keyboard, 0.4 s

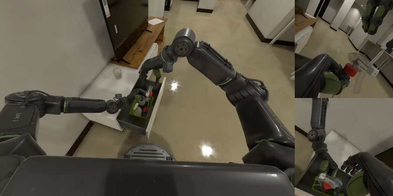R 13 357 346, 1 100 -1, -93 1 38, 46, tips 15 16 125, 21 77 126, 4 77 125, -13 78 121, -27 80 109. L 14 497 344, 95 29 -10, -12 8 -99, 0, tips 15 -43 123, 21 -51 126, 5 -50 124, -12 -49 122, -27 -49 109. Base. Camera 1139, 0 82 57, 100 0 0

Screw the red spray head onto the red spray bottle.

R> a2 f17 w3 q3 L> d1 w3 i5 l2
